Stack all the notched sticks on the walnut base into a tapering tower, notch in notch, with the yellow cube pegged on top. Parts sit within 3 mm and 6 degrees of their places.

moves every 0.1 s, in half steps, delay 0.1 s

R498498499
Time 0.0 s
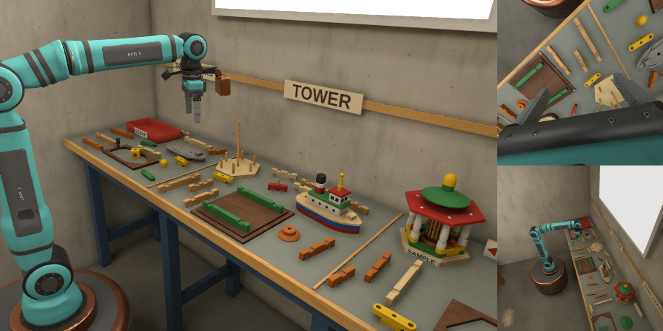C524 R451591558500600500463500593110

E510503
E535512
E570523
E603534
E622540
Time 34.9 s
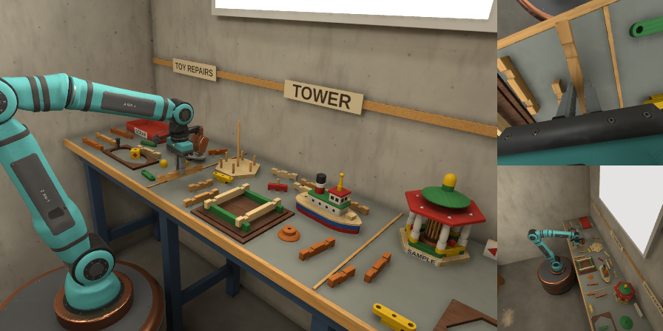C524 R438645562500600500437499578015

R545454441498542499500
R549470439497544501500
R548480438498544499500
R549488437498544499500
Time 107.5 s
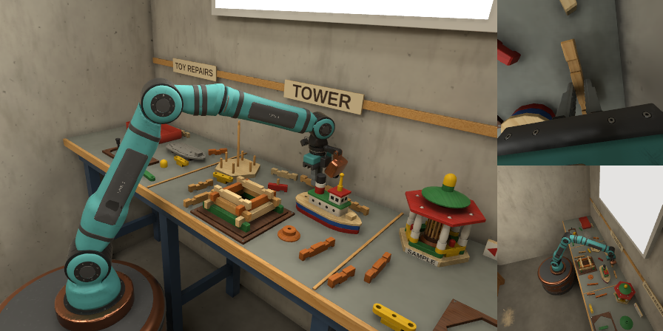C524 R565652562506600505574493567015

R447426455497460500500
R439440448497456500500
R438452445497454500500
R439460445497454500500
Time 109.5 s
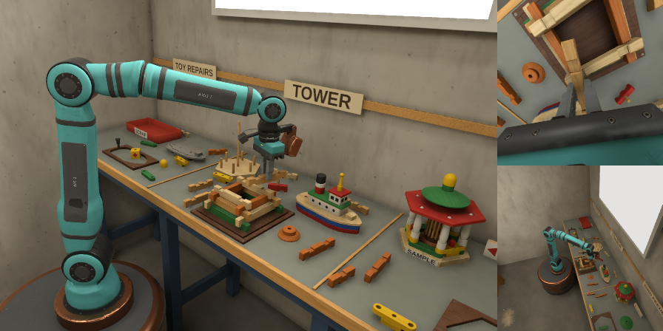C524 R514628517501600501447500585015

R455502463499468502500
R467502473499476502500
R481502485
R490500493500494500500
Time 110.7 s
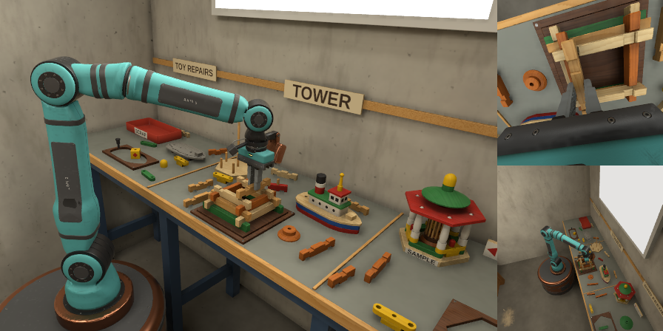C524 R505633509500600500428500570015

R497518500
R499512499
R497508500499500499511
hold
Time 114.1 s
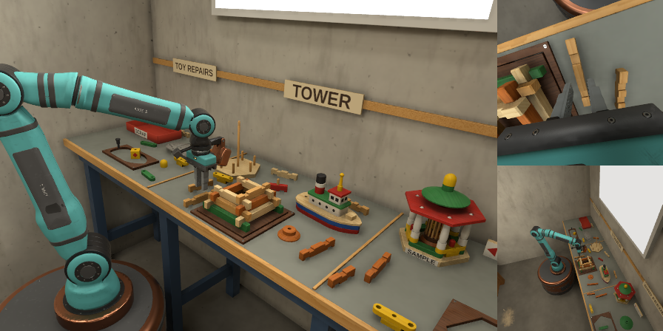C524 R460648537500600500432500573026

R497536500
R499526499
R497518500
R499510499
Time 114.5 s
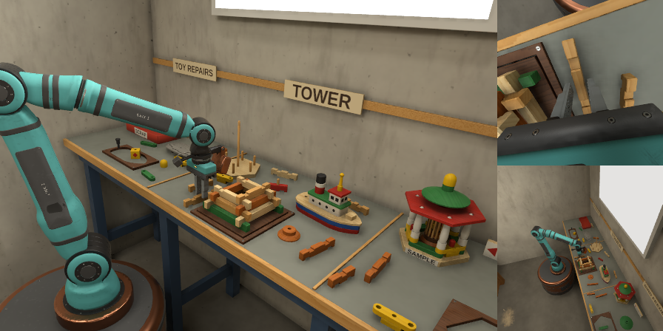C524 R460656537500600500432500573026

hold
hold
R499498499500500500474
hold
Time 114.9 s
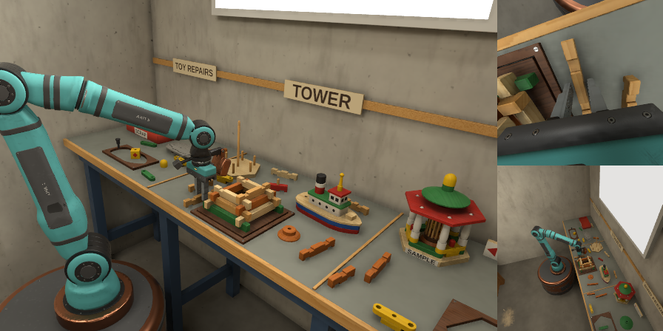C524 R460658537500600500432500573026

hold
hold
R499496501
R500488500
R501476499
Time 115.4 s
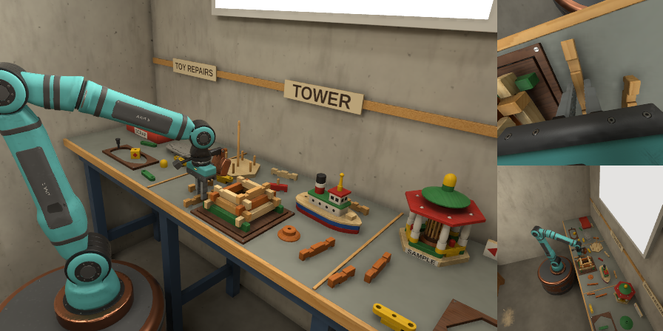C524 R460658537500600500432500573015

R505454494
R512434492500498500500
R528412488
R542402482500498500500
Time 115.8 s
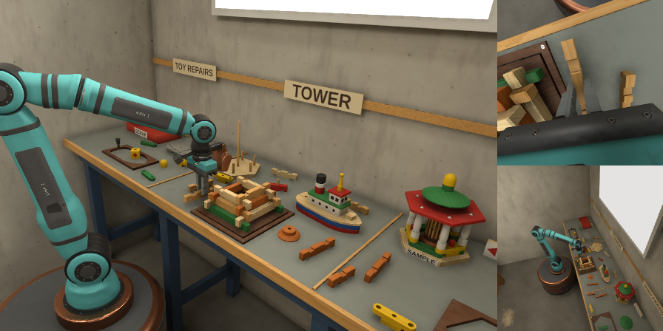C524 R461651536500600500432500573015

R559400473500498500500
R568408468500496500500
R576426467500496500500
R577446466500496500500
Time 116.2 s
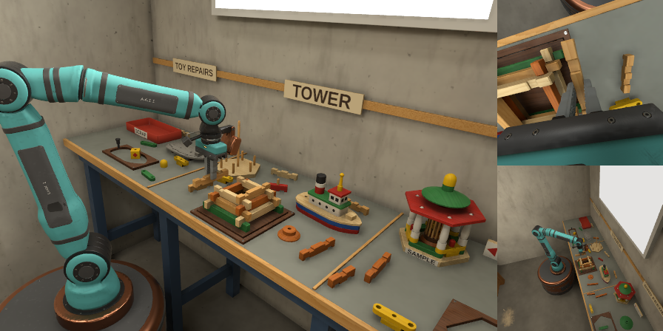C524 R469636533500600500431500572015

R575470467500496500500
R568488469
R551502477499498499500
R533508485499498499500
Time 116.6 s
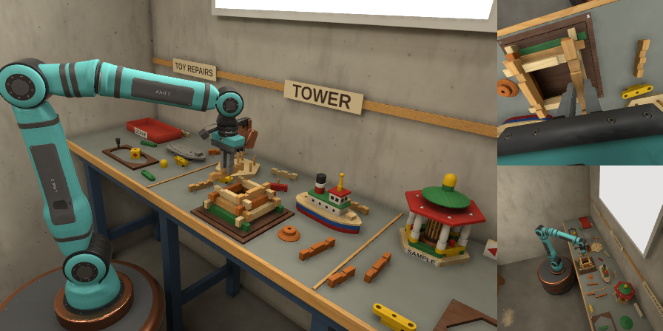C524 R484628526500600501429499570015

R514506492
hold
hold
hold
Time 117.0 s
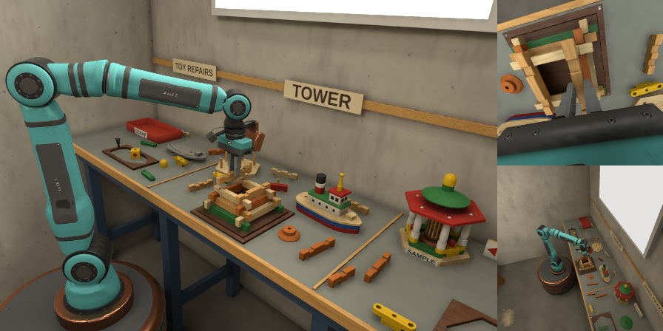C524 R489629524500600500428500570015

R499512501
R499524501
R499532501
R499530501
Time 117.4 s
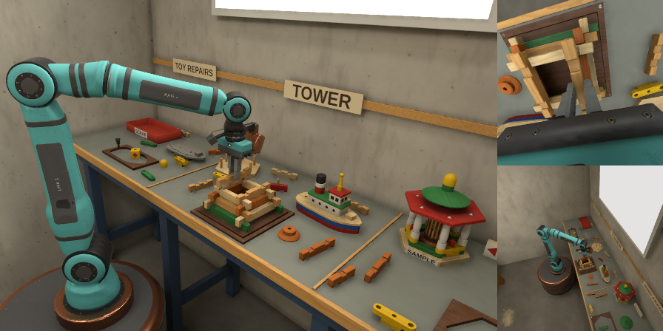C524 R489632524500600500428500570015

R497522500
R497518500
R497512500
R497508500500500500511
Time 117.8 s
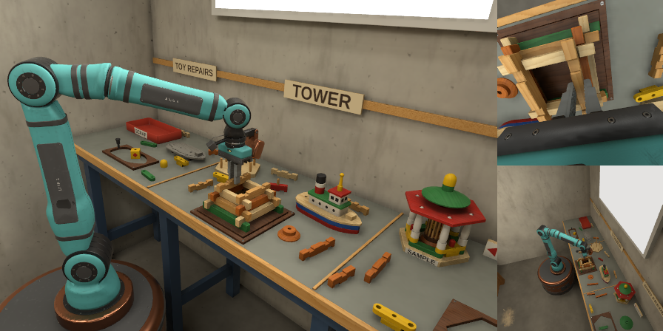C524 R489636524500600500428500570015

hold
R499500499
hold
R500496500
R499486501
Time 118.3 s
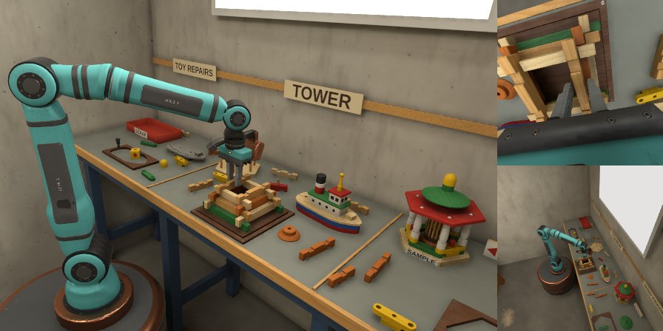C524 R489637524500600500428500570026

R500474500
R507458493
R519448482
R544444465
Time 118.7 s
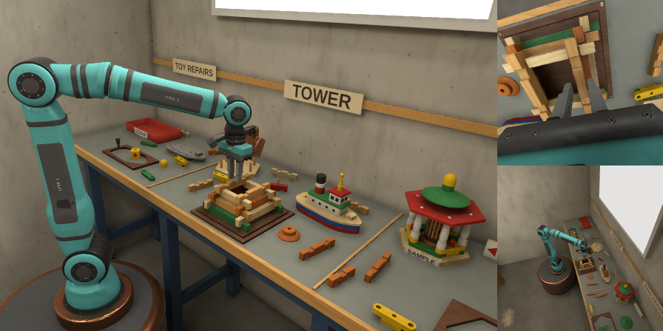C524 R489633524500600500428500570026

R566448447
R586458433500498500500
R596468424
R600474423
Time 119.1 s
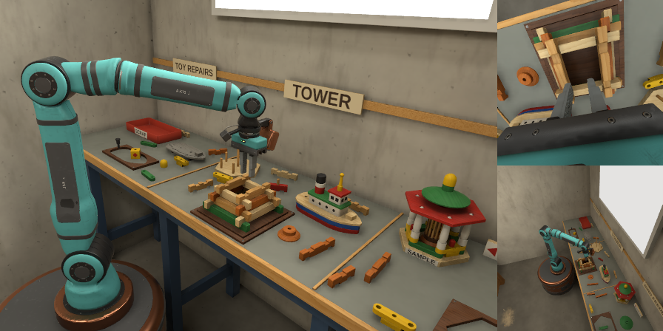C524 R502624515500600500428500569026

R601480420
R601484420
R602486419
R604486420
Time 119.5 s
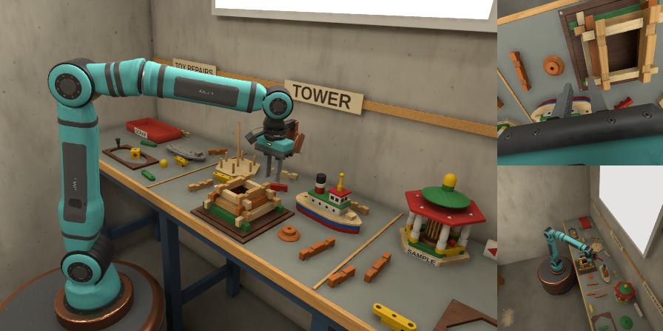C524 R518621502500600500428499569026

R602488422500498500500
R601490420
R601492421
R601494421
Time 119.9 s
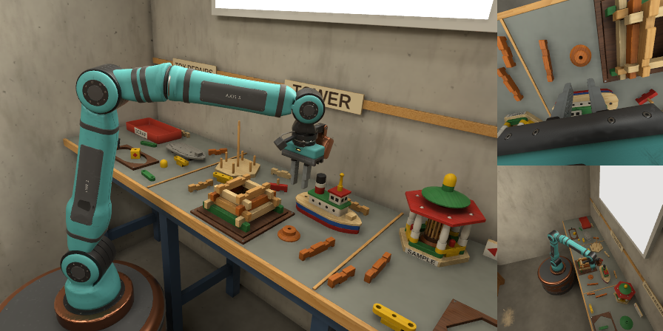C524 R536619488499600501427499569026

R602494421
R602498421499498499500
R602500421
R602506421
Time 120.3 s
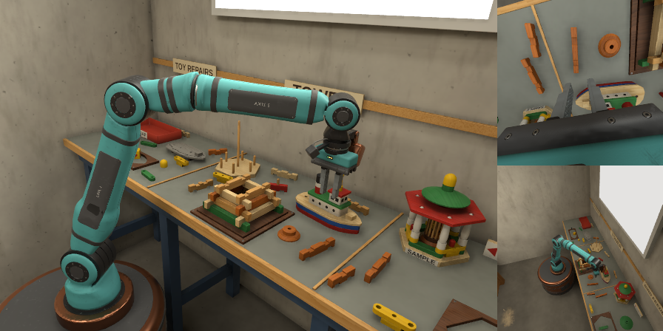C524 R557619472499600501427499568026

R602514422
R598528423
R592542429
R579566438499498499500
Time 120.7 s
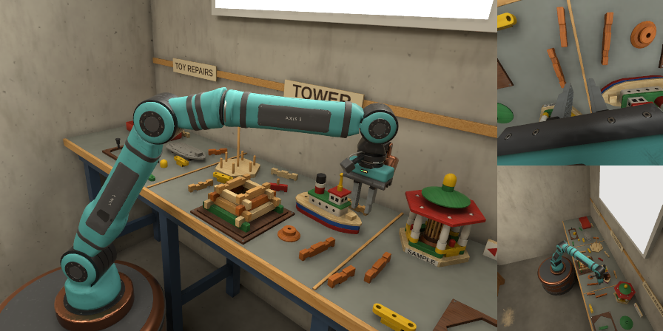C524 R574621459500600501427499568026

R564584452
R542594466
R524590478
R510568491
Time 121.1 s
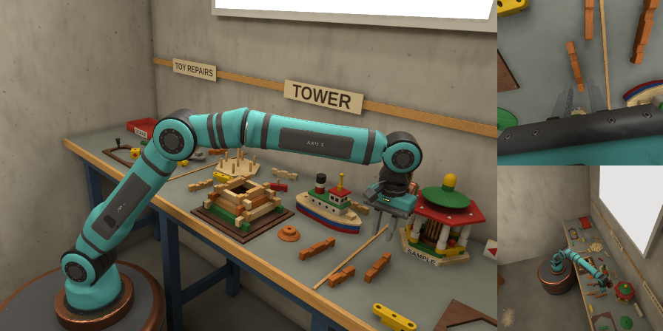C524 R586635449500600500426499567026

R503546497
R500520500
hold
hold
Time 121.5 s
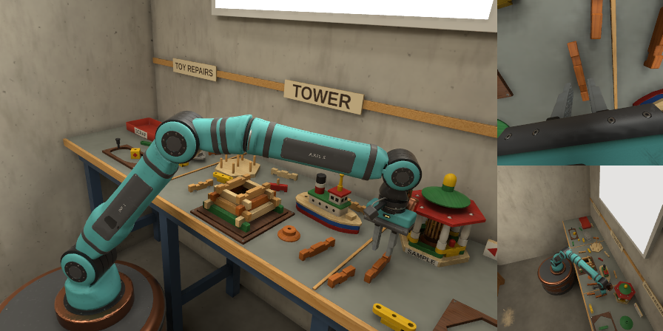C524 R588646448500600500426500567026

R499496501
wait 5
R497496503
hold
hold
R497508500
R494522497
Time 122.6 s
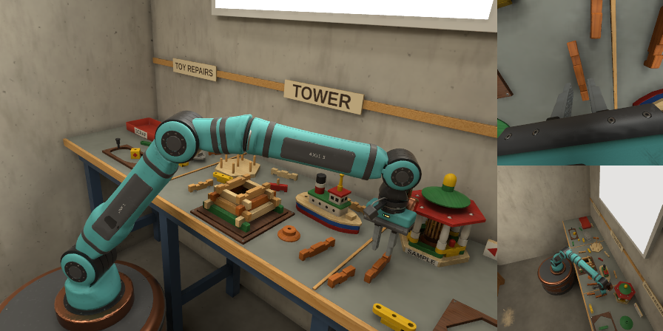C524 R588646448500600500426500567026

R494538497
R494542500
R497540503
R497534503
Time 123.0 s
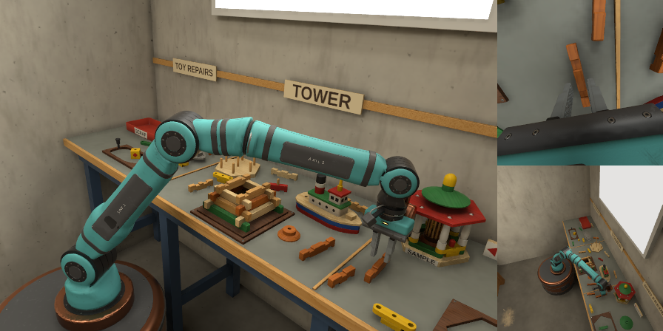C524 R588652448500600500426500567026

R497526500
R497516500
R497508500
hold
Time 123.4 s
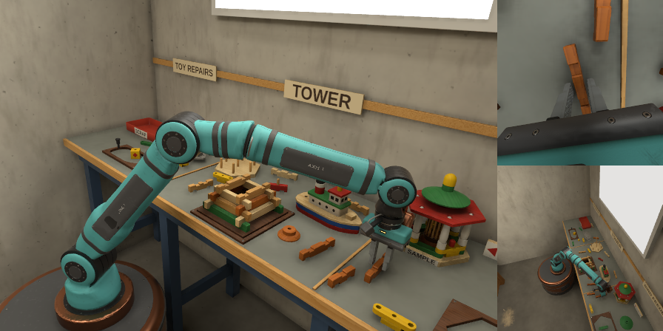C524 R588657448500600500426500567026

hold
R499496501499500501474
hold
hold
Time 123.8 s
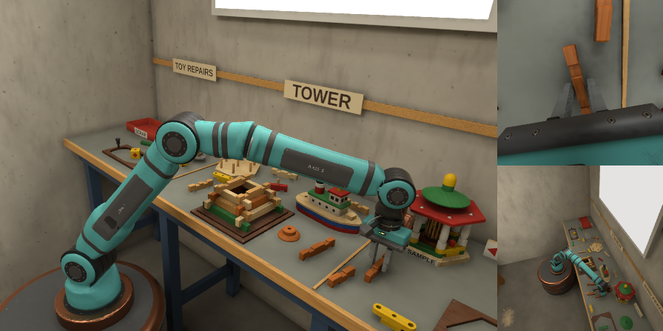C524 R587658448500600500426500567016

hold
R497496500
R497486500
R496470501500502500500
R491444508500504500500
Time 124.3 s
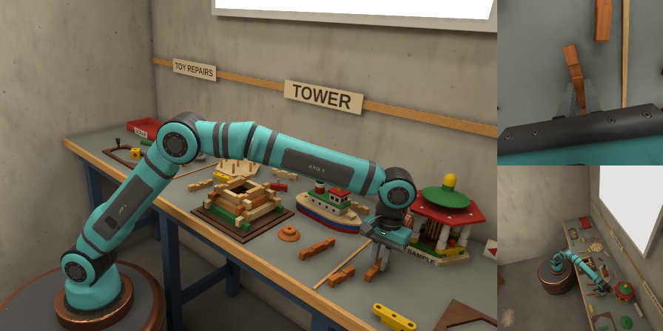C524 R588658448499600500426500567015

R482424516500508500500
R465408533499518499500
R444406548499530499500
R427418565500538500500
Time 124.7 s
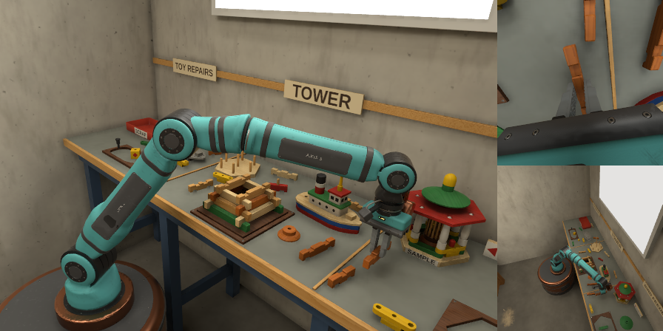C524 R586648449499600500428500569015

R416432572500544500500
R414452577500546500500
R412462578500548500500
R411468578500546500500
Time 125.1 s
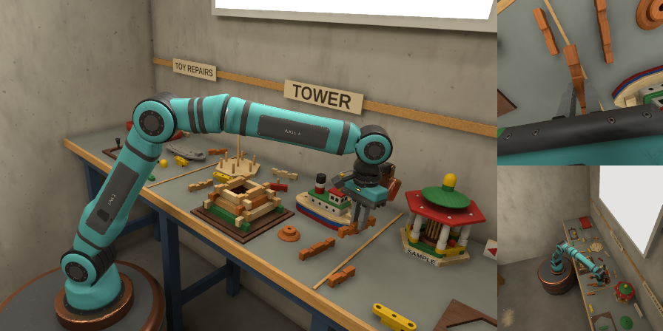C524 R574635460499600499446500584015

R413472578500546500500
R411476578500546500500
R412478579500546500500
R411480577500546500500
